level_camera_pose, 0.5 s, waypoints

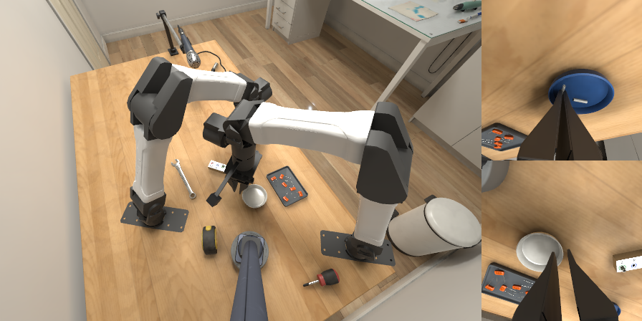R -9 548 244, 1 100 1, -92 1 39, 15. L 20 614 464, 27 96 -11, 41 -1 91, 2. Camera 631, 0 85 53, 100 0 0
R498637311501600501408501539015 L505653366527596489541499591002

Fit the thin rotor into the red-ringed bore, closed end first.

R507631315483598510404481519012 L502648366526596493549494587000
